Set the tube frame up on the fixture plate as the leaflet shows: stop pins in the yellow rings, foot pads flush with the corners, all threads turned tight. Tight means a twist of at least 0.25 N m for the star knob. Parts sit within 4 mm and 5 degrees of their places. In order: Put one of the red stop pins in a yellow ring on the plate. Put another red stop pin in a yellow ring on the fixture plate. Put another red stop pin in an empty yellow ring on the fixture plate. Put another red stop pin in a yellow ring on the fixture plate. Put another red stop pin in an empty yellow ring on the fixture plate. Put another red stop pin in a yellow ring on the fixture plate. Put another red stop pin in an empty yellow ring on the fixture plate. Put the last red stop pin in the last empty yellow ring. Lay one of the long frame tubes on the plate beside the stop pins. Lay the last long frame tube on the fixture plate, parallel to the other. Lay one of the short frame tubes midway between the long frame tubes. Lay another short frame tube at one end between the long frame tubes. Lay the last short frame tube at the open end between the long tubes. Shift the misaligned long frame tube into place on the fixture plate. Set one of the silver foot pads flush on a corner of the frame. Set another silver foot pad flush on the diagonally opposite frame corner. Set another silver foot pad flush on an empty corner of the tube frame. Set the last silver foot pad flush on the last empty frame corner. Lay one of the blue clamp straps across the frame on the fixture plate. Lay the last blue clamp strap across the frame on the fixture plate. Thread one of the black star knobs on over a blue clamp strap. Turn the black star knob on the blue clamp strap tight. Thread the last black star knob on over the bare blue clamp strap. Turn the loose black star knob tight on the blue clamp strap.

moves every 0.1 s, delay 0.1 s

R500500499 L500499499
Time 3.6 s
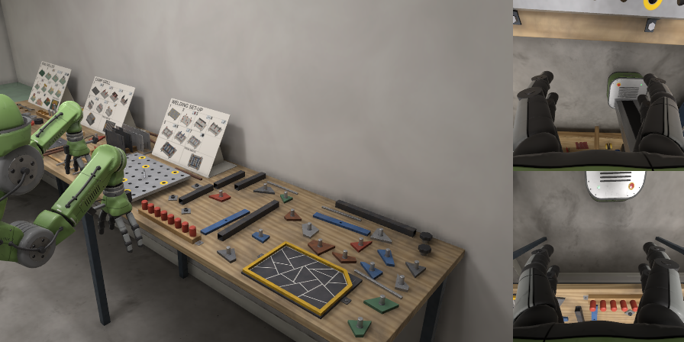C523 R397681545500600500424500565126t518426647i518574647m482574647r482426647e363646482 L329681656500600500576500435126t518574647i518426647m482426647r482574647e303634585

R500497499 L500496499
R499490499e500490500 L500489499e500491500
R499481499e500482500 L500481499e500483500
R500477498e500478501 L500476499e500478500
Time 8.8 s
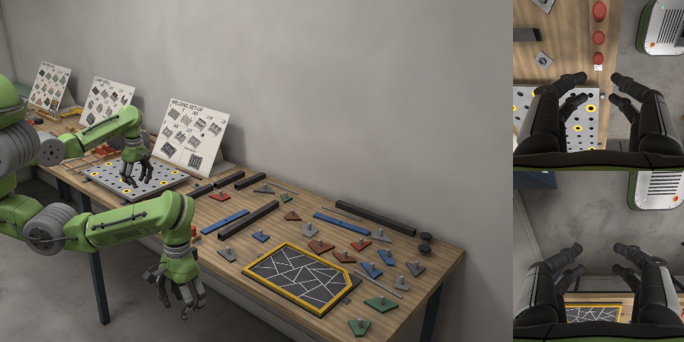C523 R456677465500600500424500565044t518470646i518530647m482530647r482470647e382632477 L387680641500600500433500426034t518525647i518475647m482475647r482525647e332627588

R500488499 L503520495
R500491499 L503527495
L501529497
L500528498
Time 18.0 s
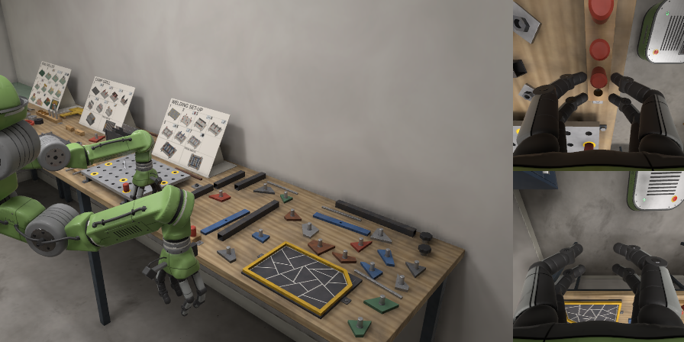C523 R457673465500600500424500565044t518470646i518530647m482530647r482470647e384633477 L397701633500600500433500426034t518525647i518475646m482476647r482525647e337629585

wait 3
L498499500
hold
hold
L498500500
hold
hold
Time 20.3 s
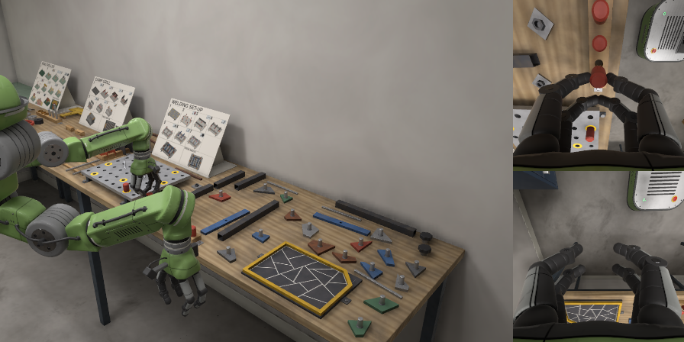C523 R457674465500600500424500565044t518470646i518530647m482530647r482470647e384633477 L395684634500600500433500426017t518516645i518483645m482495641r482505641e335623585

L462475530
L457485535
L455493536
L455497535e482503517
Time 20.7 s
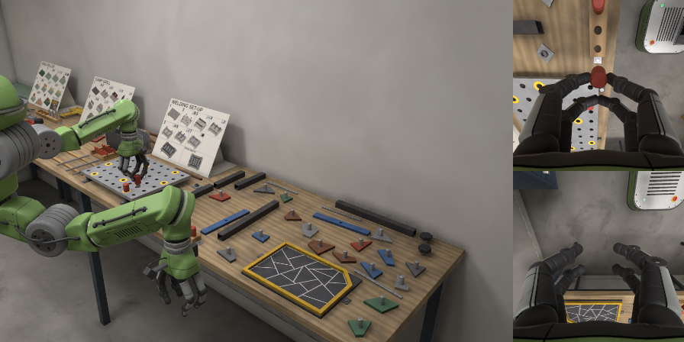C523 R457673465500600500424500565044t518470646i518530647m482530647r482470647e384633477 L379675648500600500433500426017t518516645i518483645m482495641r482505641e327620591

L456499534
L458499533
L466498527
L475499518
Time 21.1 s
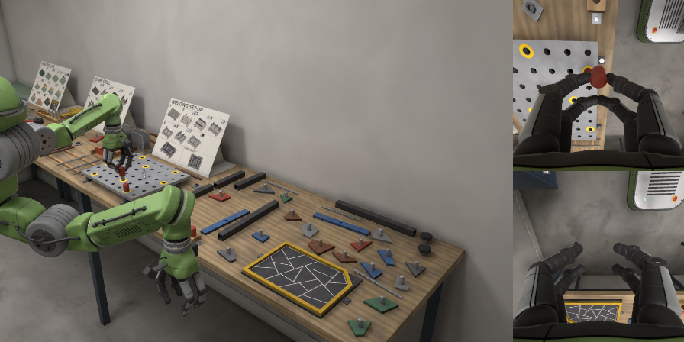C523 R457673465500600500424500565044t518470646i518530647m482530647r482470647e384633477 L361675662500600500433500426017t518516645i518483645m482495641r482505641e320621598

L486498509
hold
hold
hold
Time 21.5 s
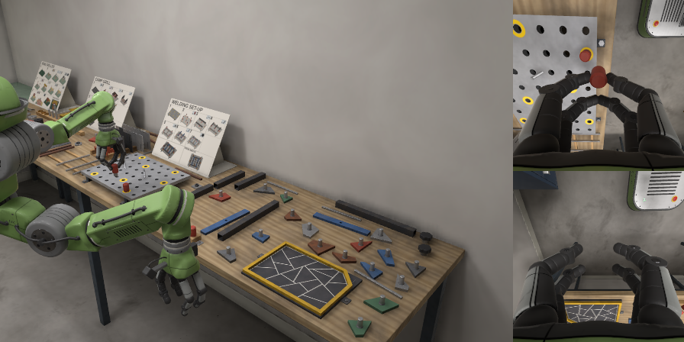C523 R457673465500600500424500565044t518470646i518530647m482530647r482470647e384633477 L356675666500600500433500426017t518516645i518483645m482495641r482505641e319620599

hold
hold
L500499499
hold
hold
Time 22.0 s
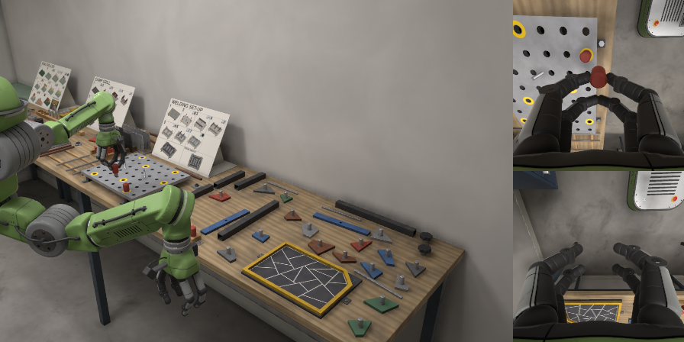C523 R457673465500600500424500565044t518470646i518530647m482530647r482470647e384633477 L357675666500600500433500426017t518516645i518483645m482495641r482505641e319620599

hold
B502500500
L499499499 B508499500
B516499500
B525498500
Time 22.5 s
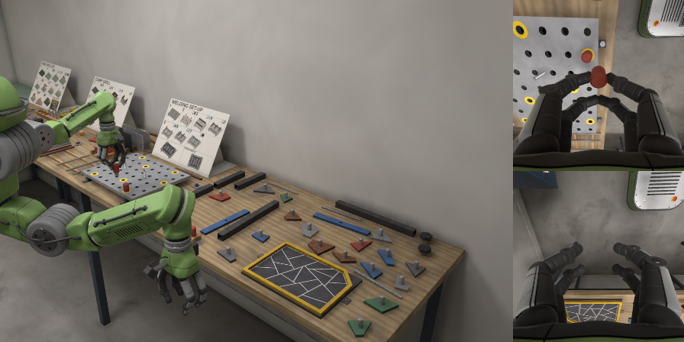C523 R458673467500600500424500565044t518470646i518530647m482530647r482470647e386633479 L358674667500600500433500426017t518516645i518483645m482495641r482505641e321620601

B533498500
B541497500
B546497500
B549496500
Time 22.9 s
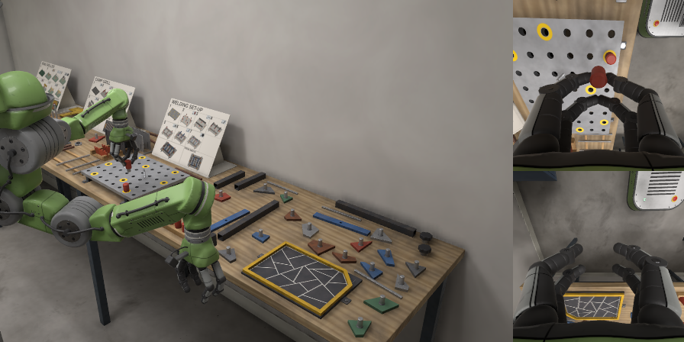C523 R471673479500600500424500565044t518470646i518530647m482530647r482470647e398633491 L371675680500600500433500426017t518516645i518483645m482495641r482505641e333620613

B551496500
B553496500
B553496500
L499499499 B551497500
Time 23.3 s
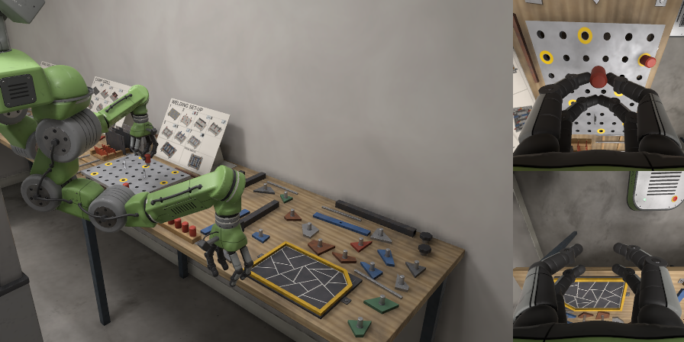C523 R487673495500600500424500565044t518470646i518530647m482530647r482470647e414633507 L387674696500600500433500426017t518516645i518483645m482495641r482505641e349620629

B547497500
R498499499 B543497499
B537497500
B530498500
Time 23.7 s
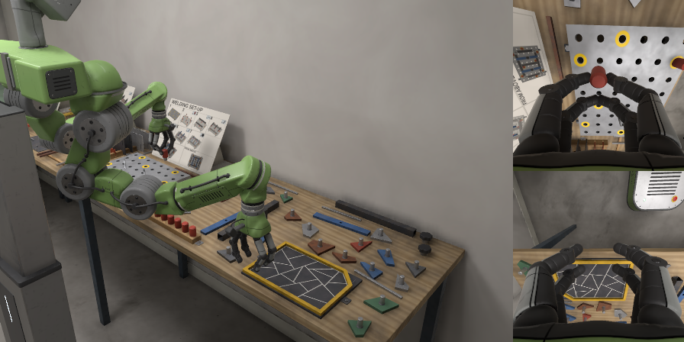C523 R500673509500600500424500565044t518470646i518530647m482530647r482470647e427633521 L401675710499600500433499426017t518516645i518483645m482495641r482505641e362621643

B521499500
B513499500
hold
hold
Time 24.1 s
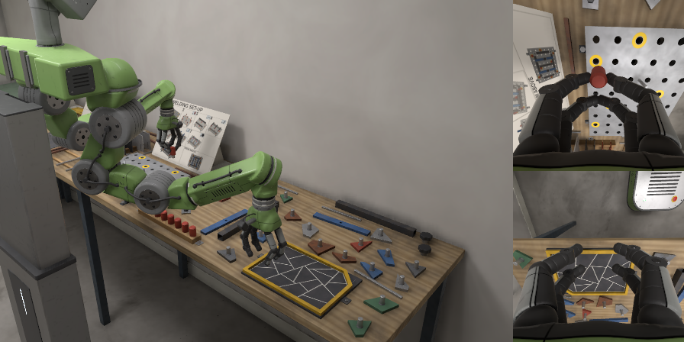C523 R505673513500600500424500565044t518470646i518530647m482530647r482470647e432633525 L405675714499600500433499426017t518516645i518483645m482495641r482505641e366621647

hold
hold
hold
hold
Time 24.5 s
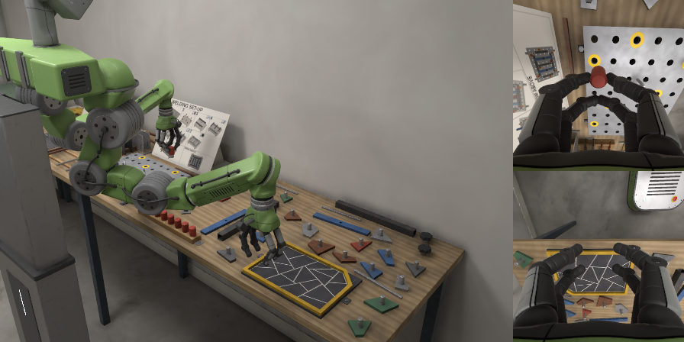C523 R504673513500600500424500565044t518470646i518530647m482530647r482470647e432633525 L404674714500600500433500426017t518516645i518483645m482495641r482505641e367620647

hold
hold
hold
L498500499
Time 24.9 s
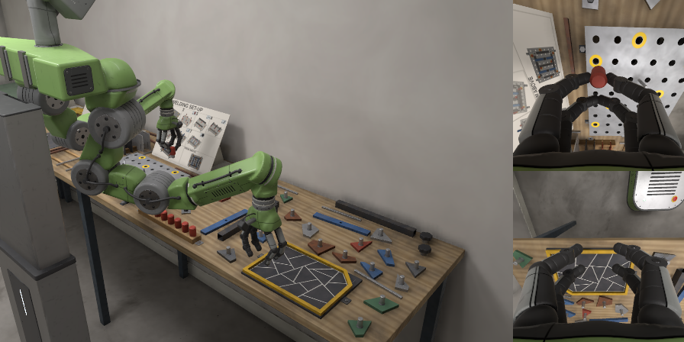C523 R505673513500600500424500565044t518470646i518530647m482530647r482470647e432633525 L405675714500600500433500426017t518516645i518483645m482495641r482505641e367621647

L501510502
L503521505
L502528504
L501527502
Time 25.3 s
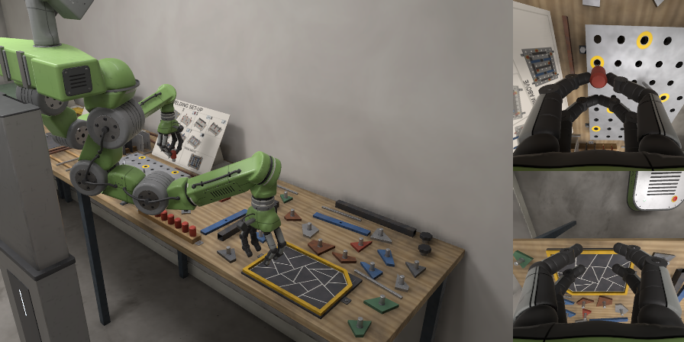C523 R505673513500600500424500565044t518470646i518530647m482530647r482470647e432633525 L406683715499600499433499426017t518516645i518483645m482495641r482505641e368623649

L500522500
L499515499501500499500
L498509498
L498504499
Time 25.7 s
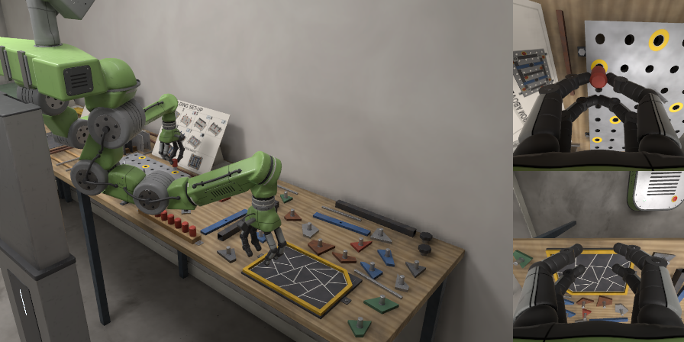C523 R504673513500600500424500565044t518470646i518530647m482530647r482470647e432633525 L406691716500600500433500426017t518516645i518483645m482495641r482505641e367626648

hold
hold
L500499499
hold
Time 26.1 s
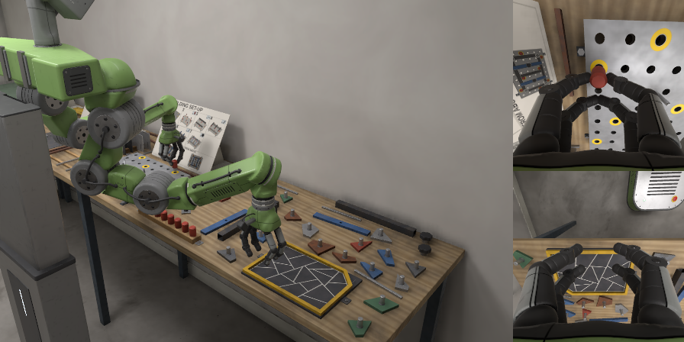C523 R505673513500600500424500565044t518470646i518530647m482530647r482470647e432633525 L406691716500600500433500426017t518516645i518483645m482495641r482505641e367627648

L499499499e501494501
L499505499
L498512499
L498515499
